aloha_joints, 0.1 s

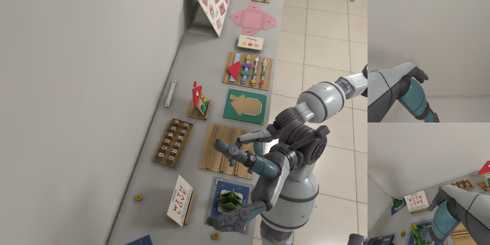R joints 127 51 -88 110 76 -35 88, 791 -10 172, -5 80 -59, 100 0 -9, 34, tips 21 21 153, 22 96 155, 9 55 93. L joints 121 13 -24 93 -53 -101 136, 785 331 736, 80 45 39, 36 -89 30, 119, tips 21 14 152, 30 -130 154, 6 -130 154. Torso joints 279. Base. Camera 734 575 1314, 26 -49 -83, -90 -44 -2
[2.107, 0.220, -0.426, 1.625, -0.933, -1.768, 2.370, 1.00, 0.021, 0.014, 0.152, 0.030, -0.130, 0.154, 0.006, -0.130, 0.154, 2.210, 0.889, -1.544, 1.920, 1.324, -0.610, 1.540, 0.29, 0.021, 0.021, 0.153, 0.022, 0.096, 0.155, 0.009, 0.055, 0.093, 0.279, 0.000, 0.000, 0.000]

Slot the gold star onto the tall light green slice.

[2.102, 0.221, -0.426, 1.626, -0.934, -1.768, 2.372, 1.00, 0.021, 0.013, 0.152, 0.030, -0.130, 0.154, 0.006, -0.130, 0.154, 2.233, 0.939, -1.529, 1.914, 1.450, -0.626, 1.420, 0.40, 0.021, 0.011, 0.153, 0.021, 0.105, 0.155, 0.009, 0.055, 0.092, 0.281, 0.000, 0.000, 0.000]
